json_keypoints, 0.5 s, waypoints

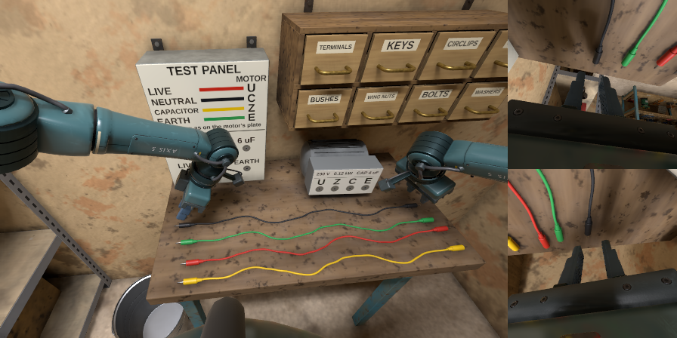R 480 -478 63, 22 -46 -86, 95 31 7, 29. L 485 127 64, 1 51 -86, -100 2 0, 23. Base. Head -6 41. Camera 113 -8 512, 75 -7 -66, -10 -100 0
{"right": {"points": [454.1, -422.5, 166.2, 456.6, -485.5, 61.2, 503.3, -470.1, 64.7]}, "left": {"points": [483.0, 66.1, 167.8, 462.9, 127.4, 64.3, 506.1, 126.7, 64.6]}, "base": [0.0, 0.0, 0.000], "head": [-0.100, 0.723]}

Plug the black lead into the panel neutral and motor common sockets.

{"right": {"points": [454.6, -425.9, 118.0, 459.0, -488.9, 13.1, 505.5, -473.0, 17.0]}, "left": {"points": [482.4, 66.3, 117.5, 460.6, 127.4, 14.3, 503.7, 127.2, 14.1]}, "base": [-0.2, 0.0, 0.000], "head": [-0.098, 0.722]}
